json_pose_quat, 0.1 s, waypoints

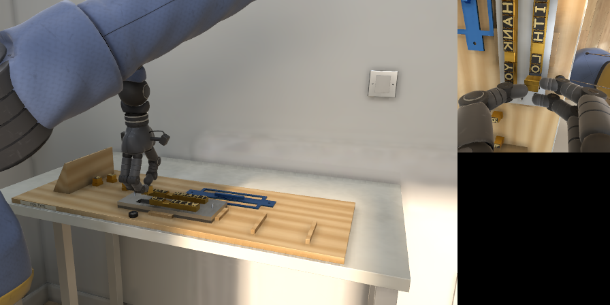R 592 -65 75, 9 1 -100, -99 -11 -9, 12, tips 0 -22 159, 15 19 161, -15 8 158. Base. Camera -232 -723 447, 87 42 -26, 44 -90 1
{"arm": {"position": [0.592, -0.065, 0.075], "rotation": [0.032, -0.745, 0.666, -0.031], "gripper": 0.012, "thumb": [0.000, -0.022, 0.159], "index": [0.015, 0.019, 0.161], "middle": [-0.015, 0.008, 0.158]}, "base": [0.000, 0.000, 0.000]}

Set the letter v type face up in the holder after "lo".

{"arm": {"position": [0.592, -0.064, 0.079], "gripper": 0.000, "thumb": [0.000, -0.016, 0.156], "index": [0.015, 0.012, 0.158], "middle": [-0.015, 0.007, 0.158]}}
